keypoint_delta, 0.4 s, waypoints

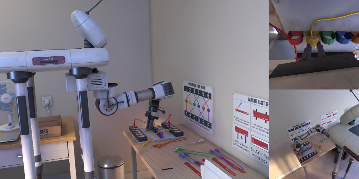R 76 577 1866, -27 95 -15, 50 1 -87, 20. Base. Camera 608, -1 16 99, 100 5 0

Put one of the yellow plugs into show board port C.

R499507499512501484492501519 B500500500
